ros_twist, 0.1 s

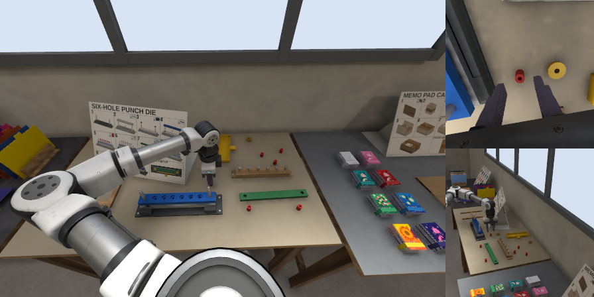R 649 35 56, 0 0 -100, 100 1 0, 40. Base. Camera 251 -3 612, 71 -2 -71, -3 -100 0

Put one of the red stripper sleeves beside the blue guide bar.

twist: {linear: {x: 0.000, y: 0.000, z: -0.064}, angular: {x: 0.00, y: 0.00, z: 0.00}}
gripper: {position: 0.040}
cmd_vel: {linear: {x: 0.000, y: 0.000}, angular: {z: 0.00}}
